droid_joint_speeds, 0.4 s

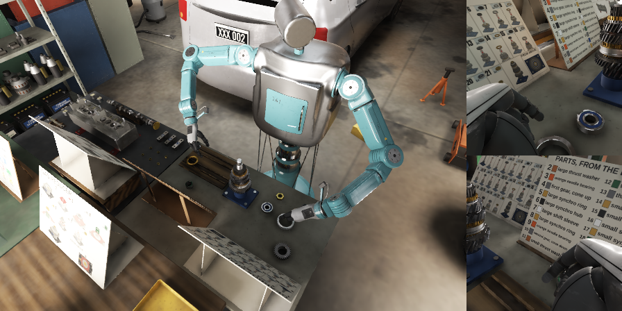R joints 34 80 -58 114 92 -24 14, 402 -280 131, -12 48 -87, 97 24 0, 40, tips 15 9 124, 15 85 126, 6 43 74. L joints 31 48 -38 85 95 -53 -16, 460 223 77, -28 -47 -84, -86 52 0, 59, tips 15 4 124, 15 -98 126, 6 -43 74. Torso joints 348. Base. Camera 1075 396 1105, -54 -40 -74, -56 83 -4

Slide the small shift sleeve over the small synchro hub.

[0.00, 0.00, 0.00, 0.00, -0.01, 0.00, 0.01, 0.59, 0.000, 0.000, 0.000, 0.000, 0.000, 0.000, 0.000, 0.000, 0.000, -0.04, 0.01, 0.03, -0.08, 0.07, -0.01, -0.13, 0.38, 0.000, 0.000, 0.000, 0.000, 0.000, 0.000, 0.000, 0.000, 0.000, 0.000, 0.000, 0.000, 0.000]
